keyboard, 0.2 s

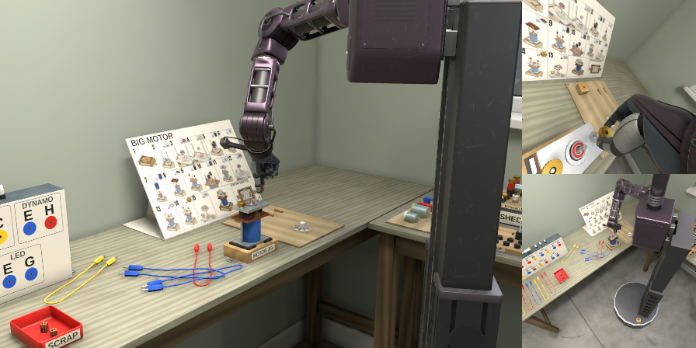R -2 428 1448, -1 100 0, 26 0 97, 7, tips 12 26 104, 13 53 105, 6 38 53, -8 35 48, -18 35 43. Base. Camera 599, 0 26 97, 100 0 0

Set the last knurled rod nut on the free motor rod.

> f5 l1 x7
